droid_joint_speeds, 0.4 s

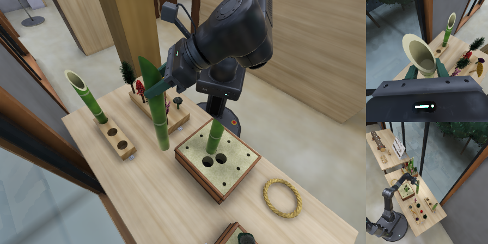R joints -8 28 77 -51 74 -84, 618 -133 459, 22 -73 -65, -96 -29 0, 43. Torso joints 452. Camera 880 38 736, -55 -19 -82, -33 95 0

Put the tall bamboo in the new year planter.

[-0.43, 0.27, -0.44, 0.17, 0.79, 0.43, 0.70, 0.000]
